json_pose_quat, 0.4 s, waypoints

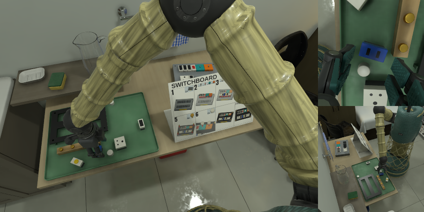R 740 -30 77, -1 0 -100, 60 -80 0, 60. Base. Camera 367 64 800, 31 -47 -82, -83 -55 0
{"arm": {"position": [0.740, -0.030, 0.077], "rotation": [0.000, -0.948, -0.318, 0.003], "gripper": 0.060}, "base": [0.000, 0.000, 0.000]}

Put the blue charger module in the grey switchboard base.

{"arm": {"position": [0.740, -0.030, 0.047], "rotation": [0.000, -0.947, -0.322, 0.004]}}
